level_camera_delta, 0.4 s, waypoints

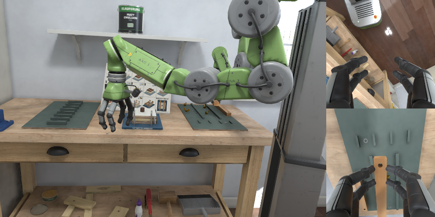R 315 328 1416, 1 100 1, -100 1 -4, 21, tips 18 -18 145, 18 19 145, -18 19 145, -18 -18 145. L -144 299 842, 0 100 1, -51 0 -86, 60, tips 18 38 147, 18 -38 147, -18 -38 146, -18 38 146. Base. Camera 1323, 2 27 96, 100 -6 0

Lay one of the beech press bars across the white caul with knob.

R353482470499518501485t500531483i500457474m500457473r500543473 L500500500500500500501t500500500i500500500m500500500r500500500 B500500500
